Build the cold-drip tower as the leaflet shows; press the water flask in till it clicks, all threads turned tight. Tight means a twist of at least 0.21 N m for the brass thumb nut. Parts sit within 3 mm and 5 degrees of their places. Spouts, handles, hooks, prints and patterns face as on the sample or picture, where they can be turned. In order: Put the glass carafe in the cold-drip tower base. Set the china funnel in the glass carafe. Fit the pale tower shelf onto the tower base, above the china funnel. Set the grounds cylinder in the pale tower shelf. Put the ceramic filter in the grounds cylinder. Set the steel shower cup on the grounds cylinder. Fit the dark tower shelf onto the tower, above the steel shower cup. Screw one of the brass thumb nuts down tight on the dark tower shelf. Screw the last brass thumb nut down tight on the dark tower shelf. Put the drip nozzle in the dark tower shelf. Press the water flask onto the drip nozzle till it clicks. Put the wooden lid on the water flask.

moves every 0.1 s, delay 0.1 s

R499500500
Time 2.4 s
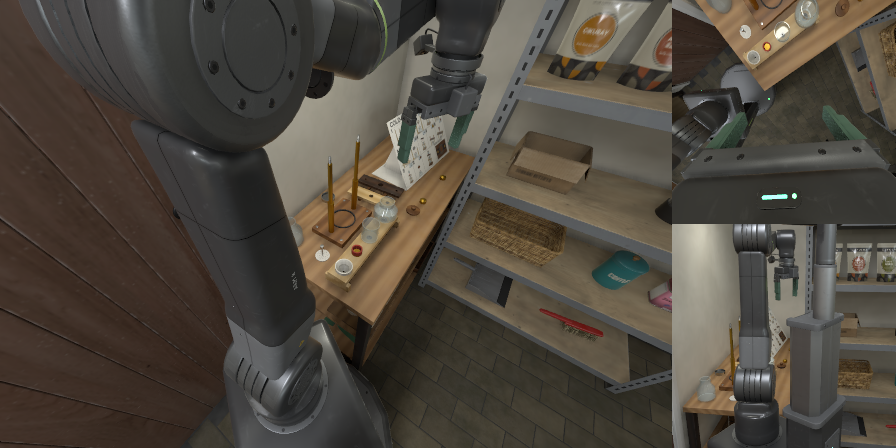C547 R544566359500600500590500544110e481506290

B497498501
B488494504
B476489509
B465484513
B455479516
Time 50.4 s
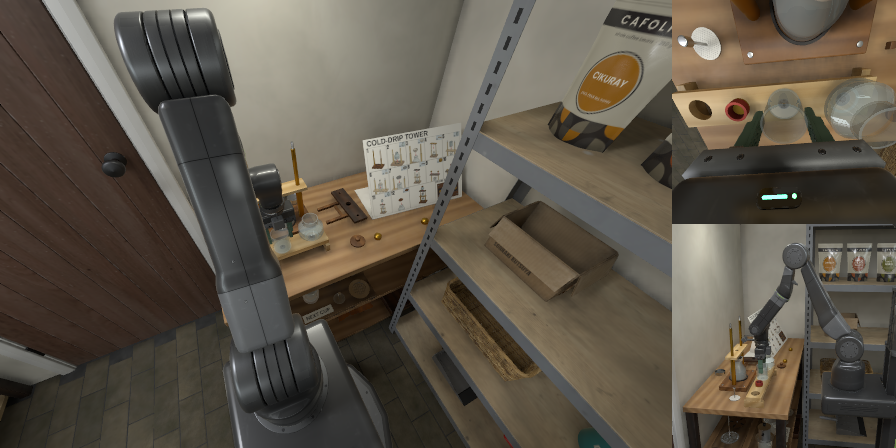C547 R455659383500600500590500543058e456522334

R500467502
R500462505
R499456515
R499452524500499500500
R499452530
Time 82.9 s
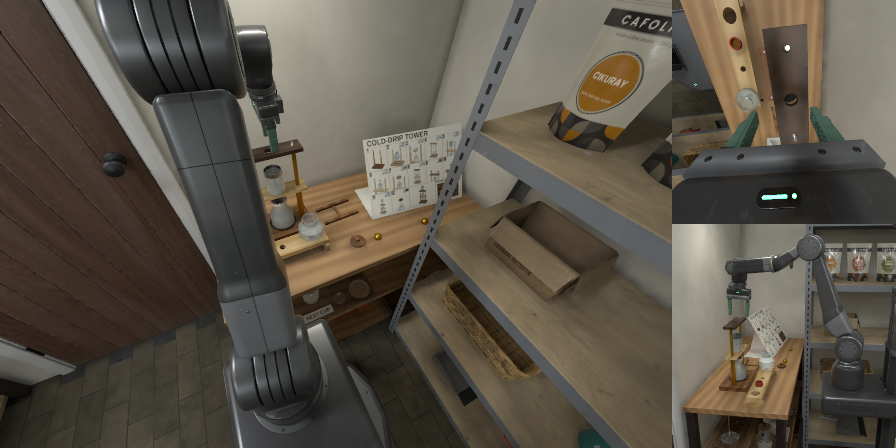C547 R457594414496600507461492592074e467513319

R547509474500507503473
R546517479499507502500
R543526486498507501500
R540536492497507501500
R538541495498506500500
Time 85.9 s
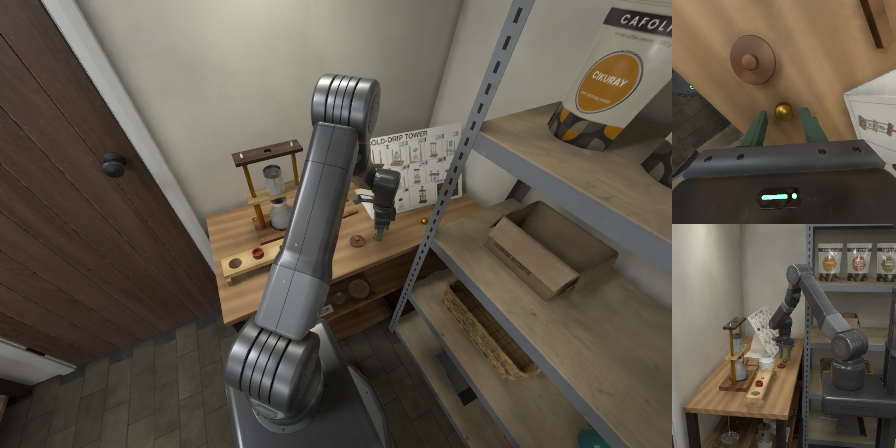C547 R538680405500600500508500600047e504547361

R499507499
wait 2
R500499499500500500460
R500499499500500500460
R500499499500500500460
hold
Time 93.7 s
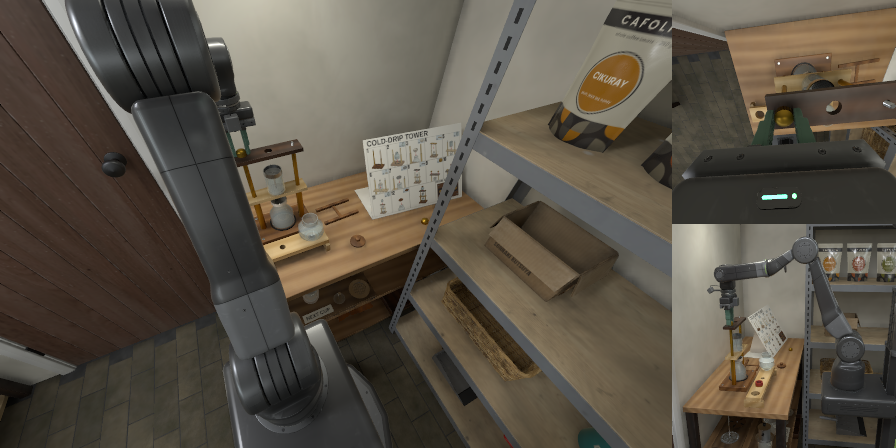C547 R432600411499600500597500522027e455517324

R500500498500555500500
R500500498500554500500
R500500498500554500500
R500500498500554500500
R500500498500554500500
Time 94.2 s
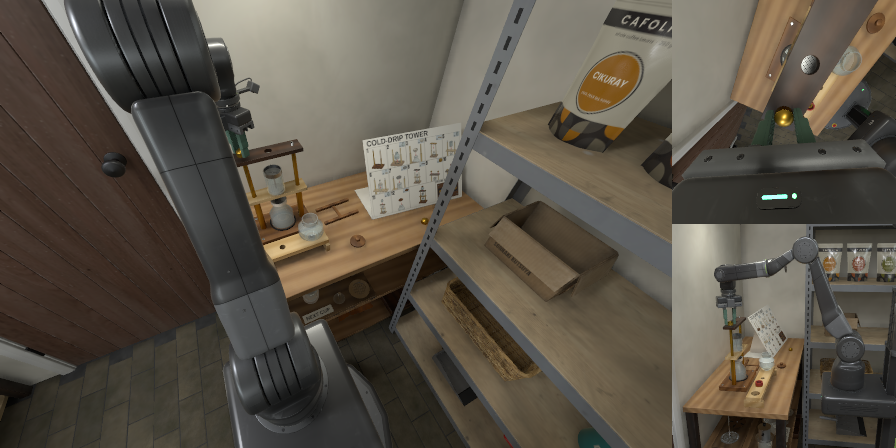C547 R432600411500600500571501430027e455517324

R500500499500555500500
R500500499500555500500
R500500499500554500500
R500500499500554500500
R500501499500555500500
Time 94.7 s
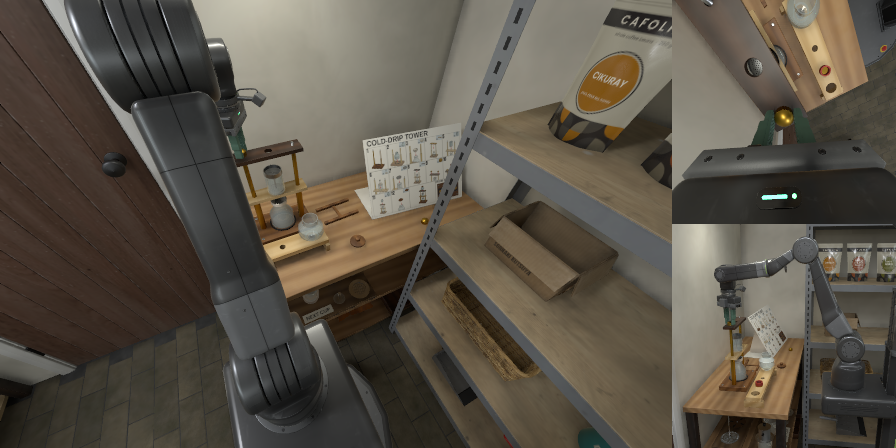C547 R432600411500600500479500402027e455517324

R500501499500553500500
R500500499500544500500
R500501499500533500511
R500501499500519500500
hold
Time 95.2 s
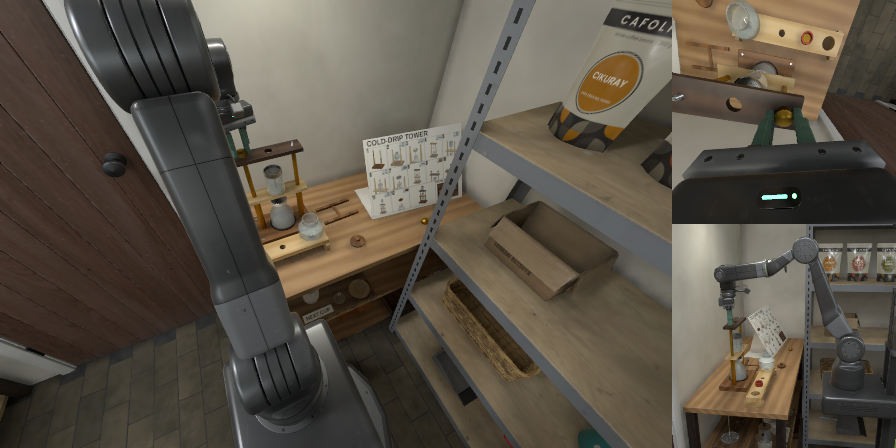C547 R432600411500600500421500439027e455517325

hold
R500499499500496500500
R500498499500477500500
R500499499500457501500
R500499499500447501500
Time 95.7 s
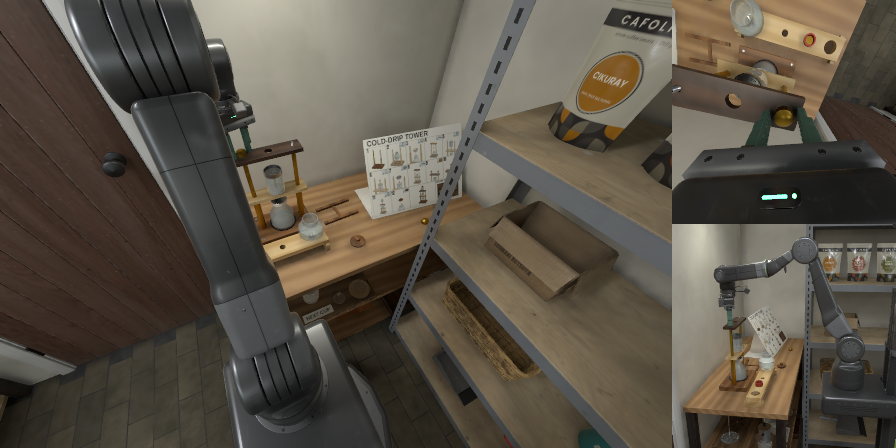C547 R432600411500600500444500417038e455517325

R501499499500445500500
R501499499500445500500
R500500499500445500500
R500500499500445500500
R500499499500445500500
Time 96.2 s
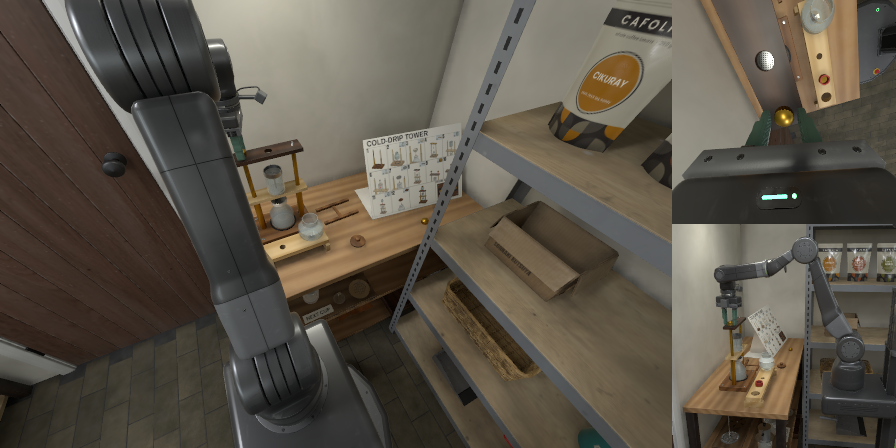C547 R432600411500600500540500408038e455517325

R501499499500445500500
R501499499500445500500
R500499499500445500500
R500499499500445500500
R500500499500445500500
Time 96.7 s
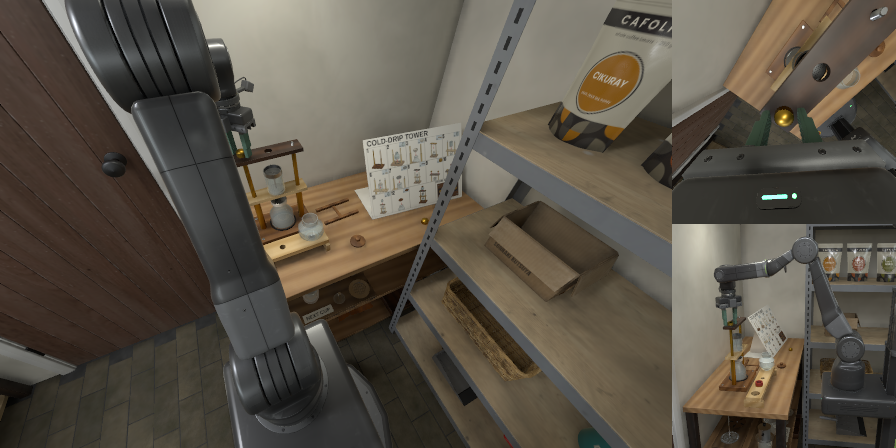C547 R432600411500600500599500486038e455517325

R500500499500445500500
R500499499500445500500
R501499499500445500500
R501499499500445500500
R501499499500445500500
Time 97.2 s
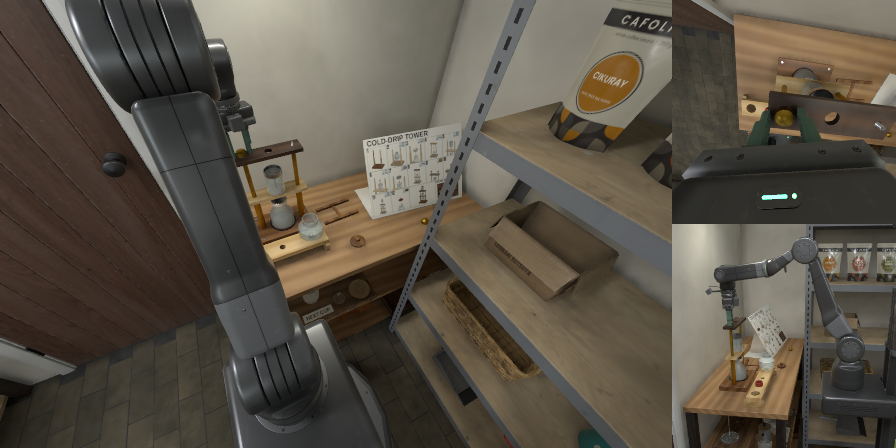C547 R432600411500600500565500576038e455517325

R500499499500445500500
R500500499500445500500
R500500499500444500500
R500499499500444500500
R500499499500445500500
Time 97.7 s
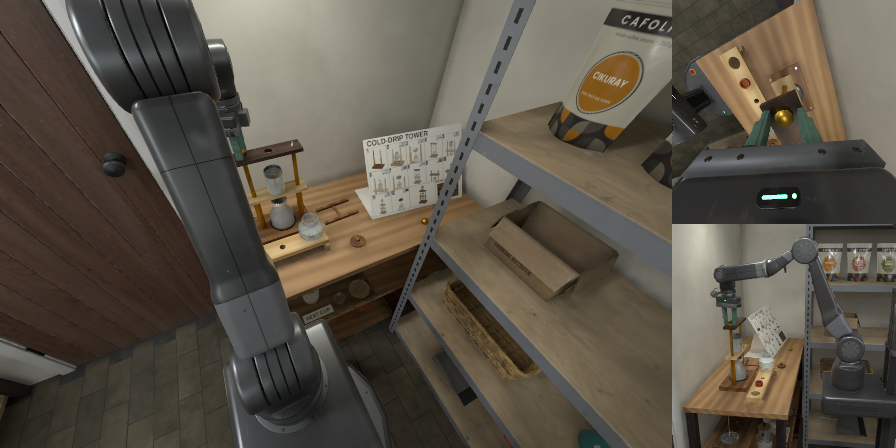C547 R432600411500600499469501595038e455517325

R501499499500445500500
R501500499500445500500
R500499499500447500500
R500499499500455500500
R500499499500466500500
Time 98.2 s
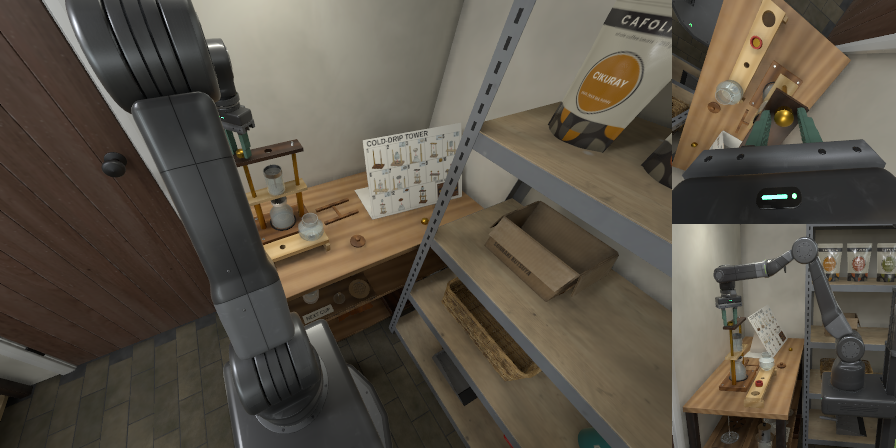C547 R432600411501600500404501529038e455517325

R501500499501481500500
hold
hold
R500499499500500500462
hold
hold
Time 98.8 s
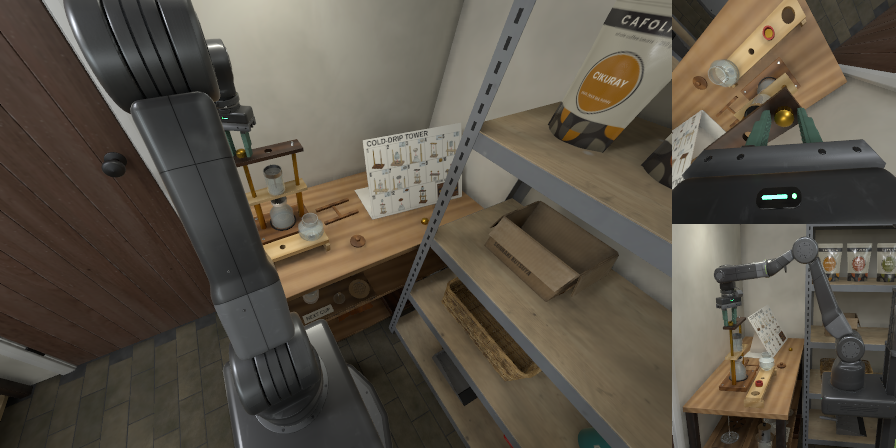C547 R432600411501600500401501513038e455517324

hold
hold
hold
R500499499500523501500
R500499499500546501500
R500499499500555500500
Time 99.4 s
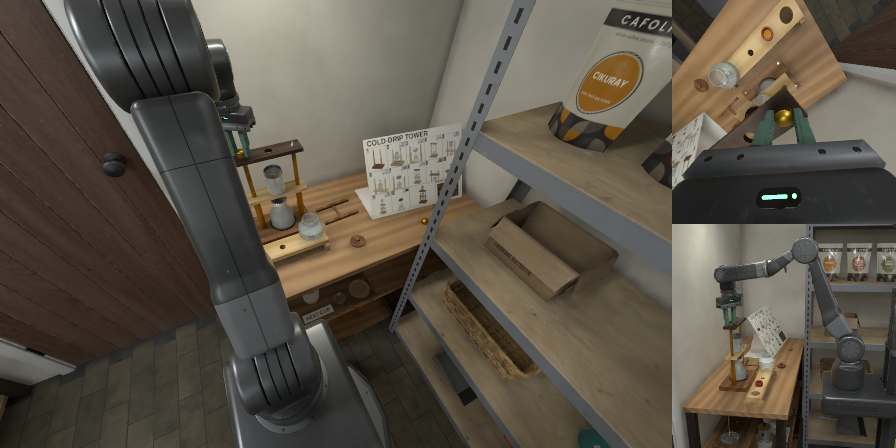C547 R432600411500600500406500534027e455517324

R500499499500555500500
R500499499500555500500
R500499499500555500500
R500499499500555500500
R500499499500555500500
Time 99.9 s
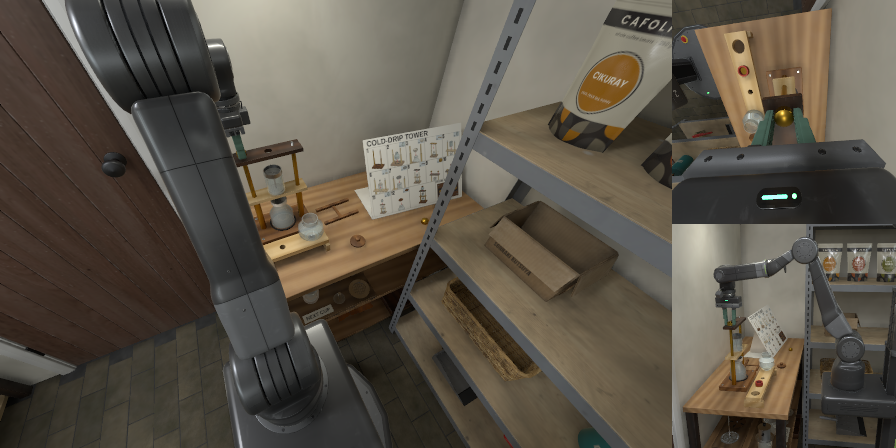C547 R432600411500600500479500598027e455517325

R500499499500555500500
R500499499500555500500
R500499499500555500500
R500499499500555500500
R500499499500555500500
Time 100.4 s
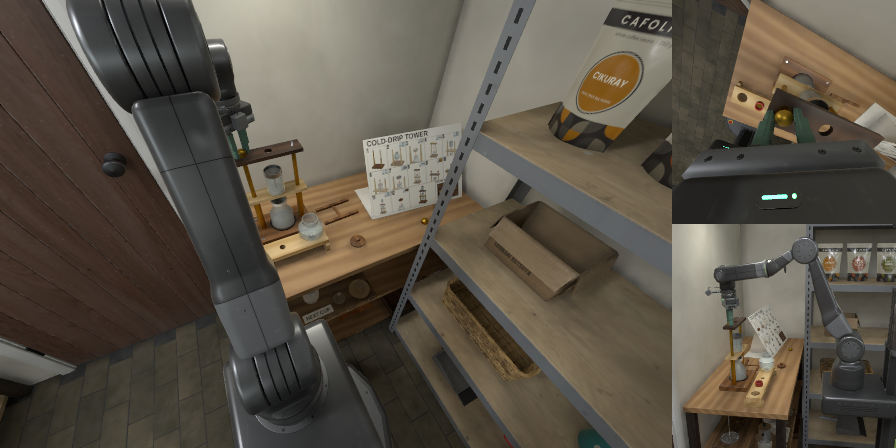C547 R432600411500600499572501569027e455517325

R500499499500555500500
R500499499500555500500
R500499499500556500500
R500499499500556500500
R500499499500555500500
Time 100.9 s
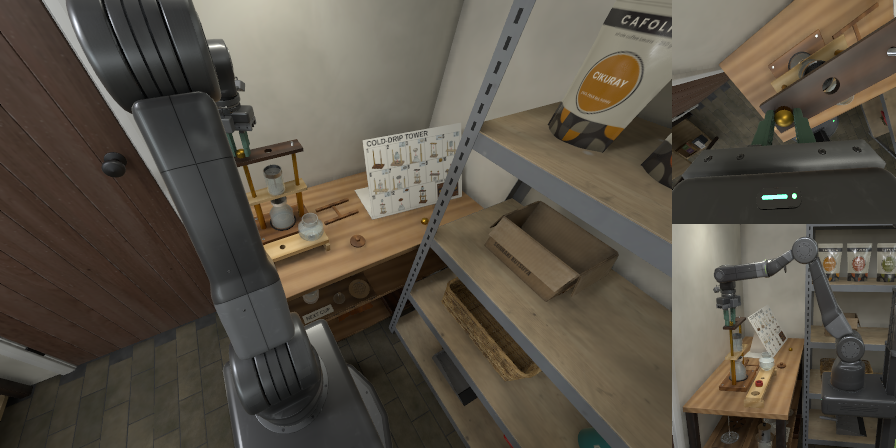C547 R432600411499600500597501475027e455517325

R500499499500555500500
R500499499500555499500
R500499499500555499500
R500500499500555500500
R500500499500555500500
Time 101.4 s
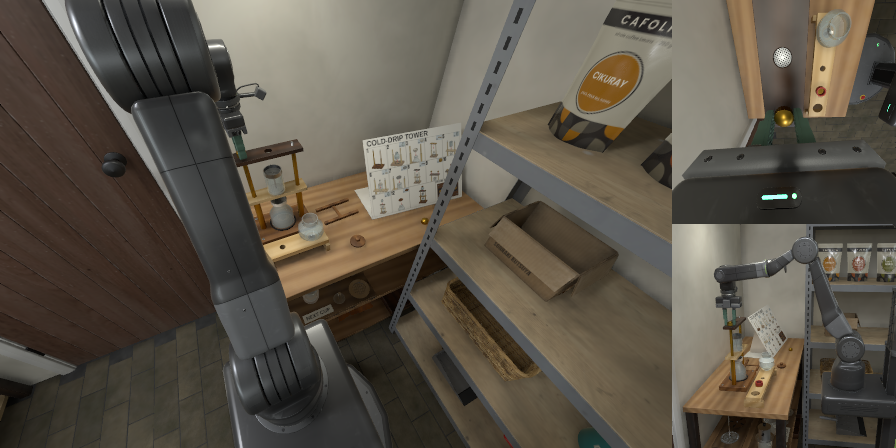C547 R432600411500600500530500405027e455517325

R500500499500555500500
R500500499500555500500
R500500499500554500500
R500500499500545500500
R500499499500534500511
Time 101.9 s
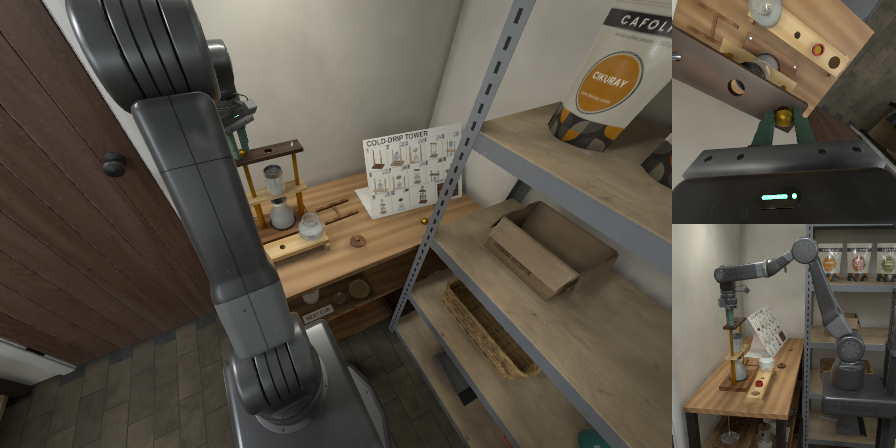C547 R432600411500600500437500422027e455517325

R500499499500519500500
hold
hold
hold
hold
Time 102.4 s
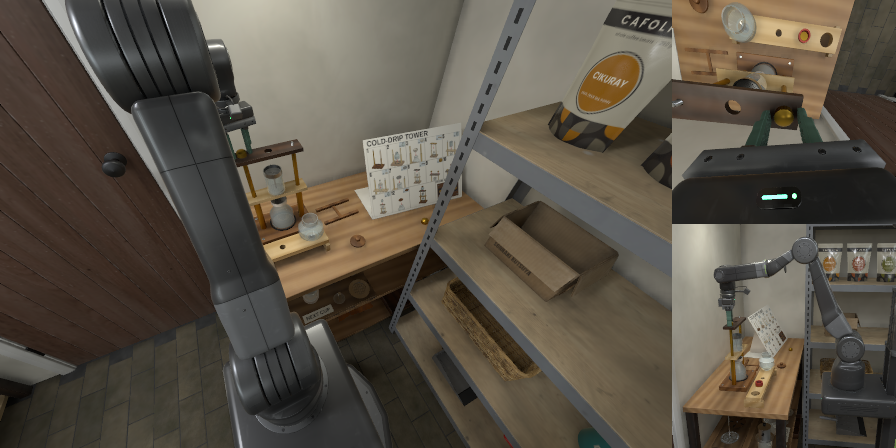C547 R432600411500600500421500439038e455517325

R501500499500497500500
R501500499500478500500
R500499499500457500500
R500499499501447500500
R500499499500445500500
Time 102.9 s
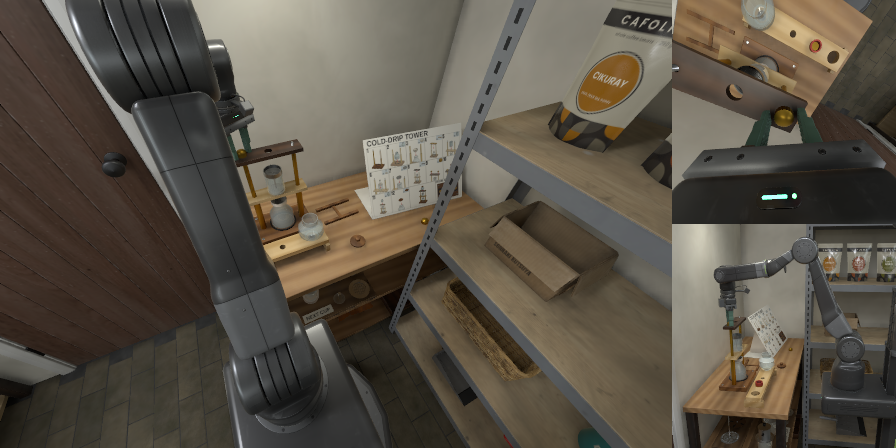C547 R432600411500600500461500408038e455517324

R501499499500445500500
R500500499500445500500
R500499499500445500500
R500499499500445500500
R501499499500445500500
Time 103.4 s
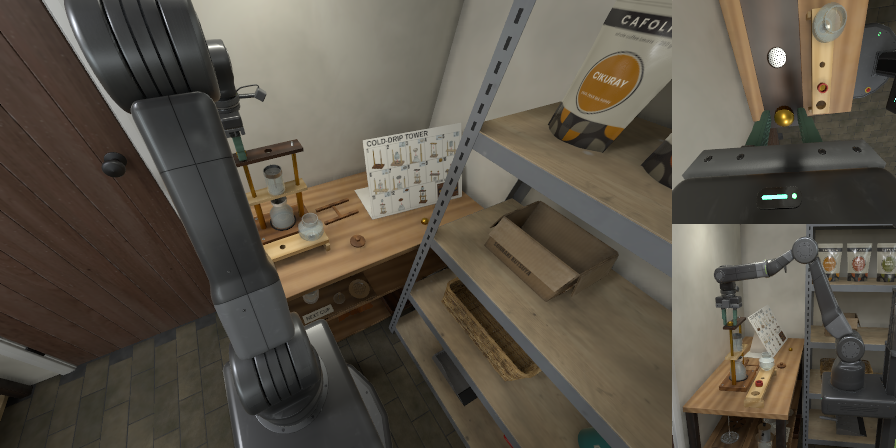C547 R432600411500600500558500418038e455517325

R501500499500445500500
R500499499500445500500
R500499499500445500500
R500499499500445500500
R501500499500445500500
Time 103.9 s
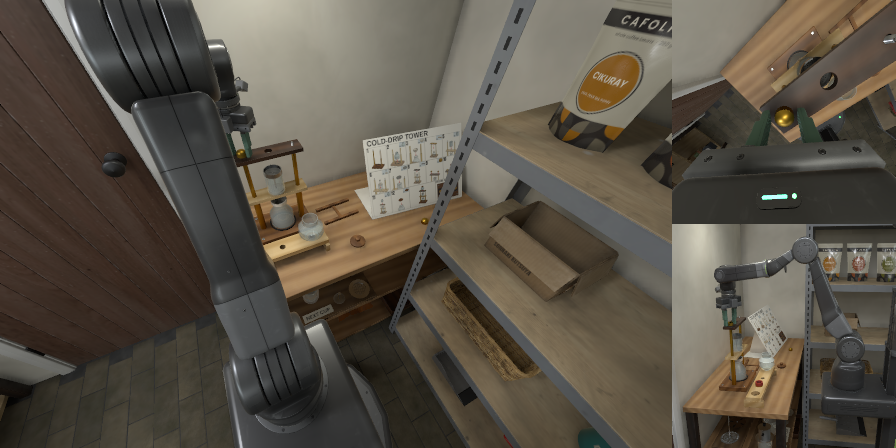C547 R432600411500600500600500506038e455517325

R501500499500445500500
R500499499500445500500
R500499499500445500500
R500499499500444500500
R501499499500444500500
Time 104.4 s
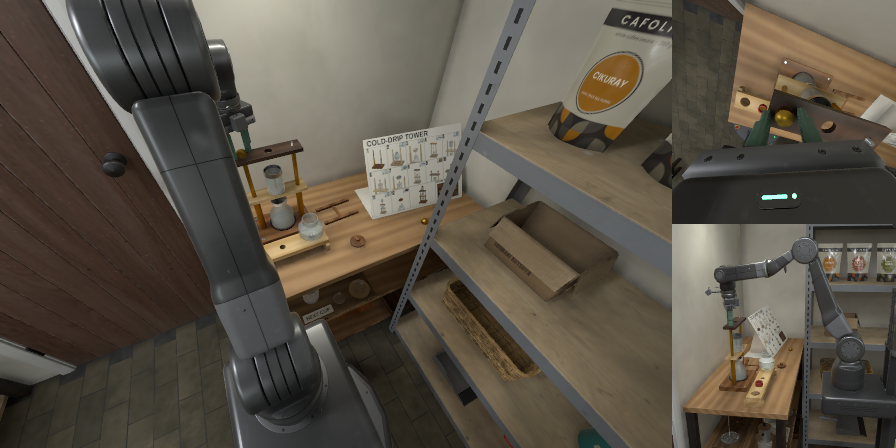C547 R432600411500600500548501588038e455517325

R501499499500445500500
R500500499500445500500
R500500499500445500500
R500499499501445500500
R501499499501445500500
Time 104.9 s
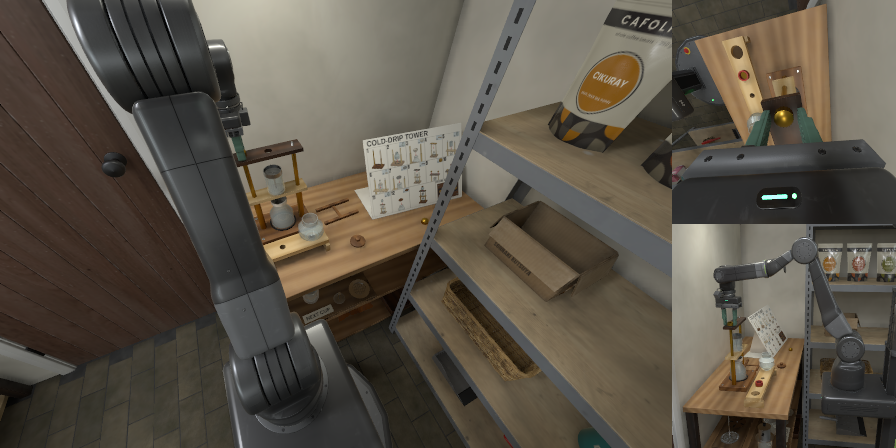C547 R432600411500600500450500587038e455517325

R501499498500445500500
R500499499500447500500
R500499499500455500500
R500499499500466500500
R500500499500481500500
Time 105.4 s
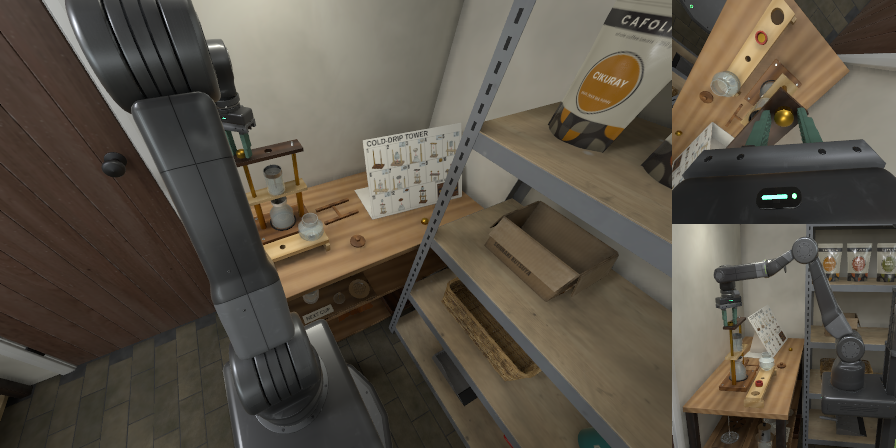C547 R432600411500600500402500519038e455517325

hold
hold
R501499499500500500462
hold
hold
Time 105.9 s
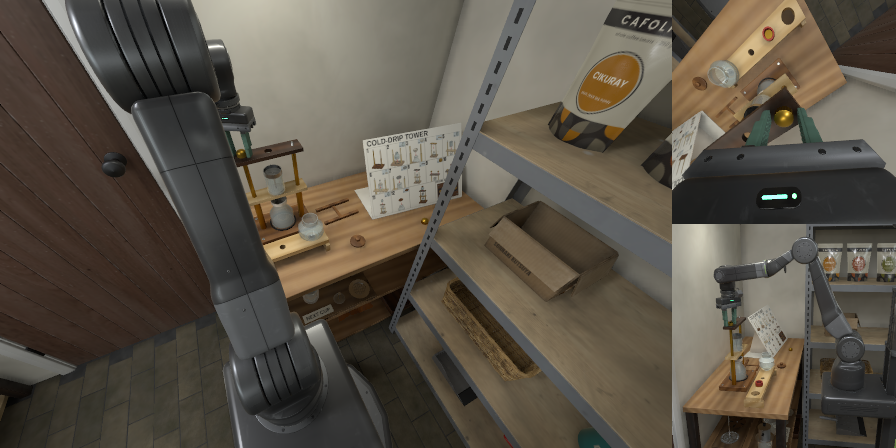C547 R432600411500600500401500513027e455517325

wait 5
R501499499
hold
hold
R501499499501523500500
R501499499501545500500
R501499499500554500500
R501499499500555500500
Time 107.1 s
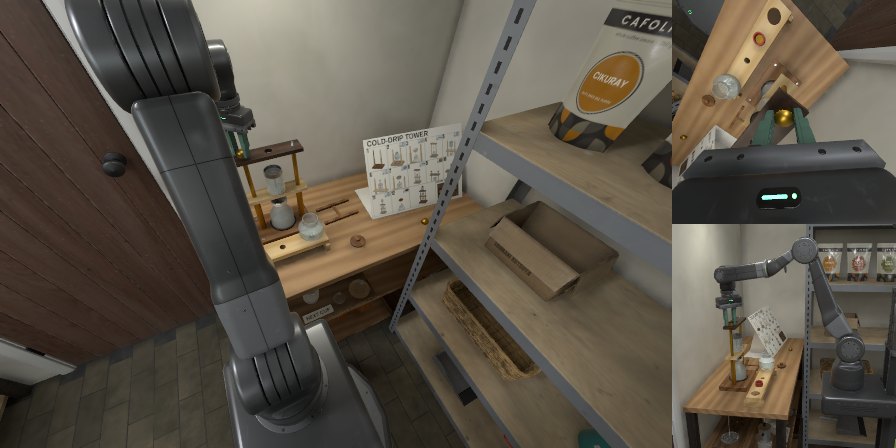C547 R432600411500600500415500552027e455517325

R501499499500556500500
R501499499500555500500
R501499499500555500500
R501499499500555500500
R501499499500555500500
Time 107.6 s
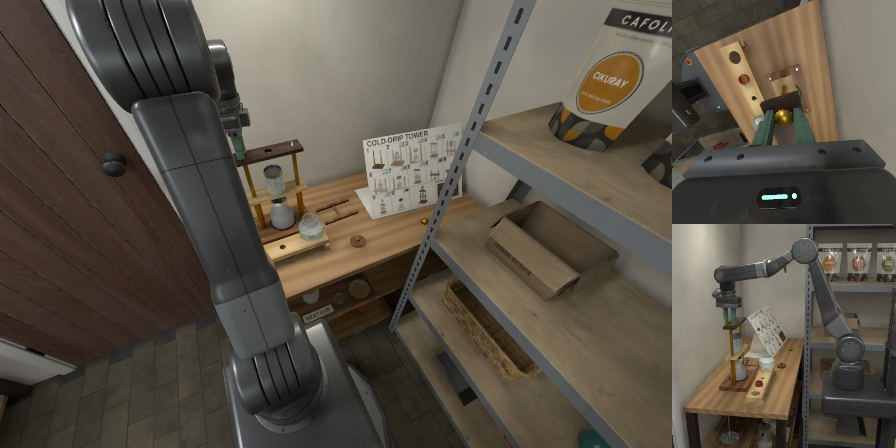C547 R432600411500600500499500600027e455517325

R501499499500555500500
R501499499500555500500
R501499499500556500500
R501499499500556500500
R501499499500555500500
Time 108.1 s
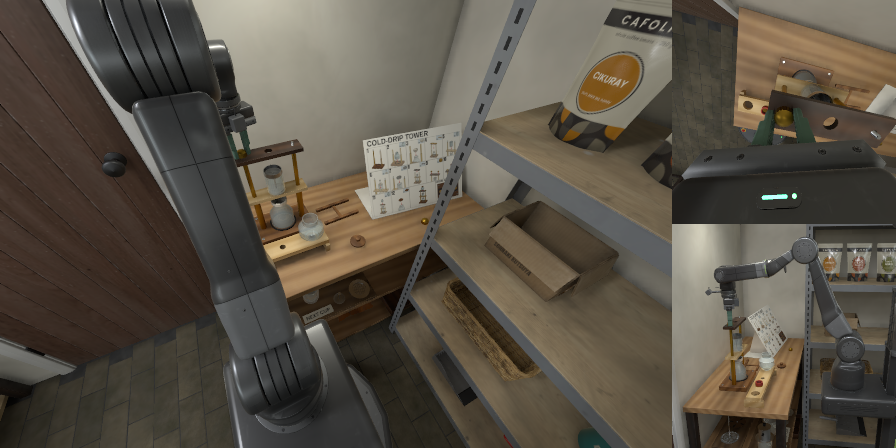C547 R432600411500600500585501553027e455517325

R501499499500555500500
R501499499500555500500
R501499499500555500500
R501499499500555500500
R501499499500555500500
